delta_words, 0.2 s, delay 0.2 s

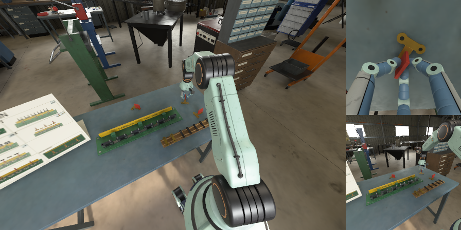R 93 611 655, -1 100 1, -99 -1 12, 6, tips 0 -13 147, 9 6 146, -7 5 147. Base. Head -28 52. Camera 643, 0 79 62, 100 0 0

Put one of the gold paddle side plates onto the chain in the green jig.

R up 6 close 6t500516492i486490491m515490490
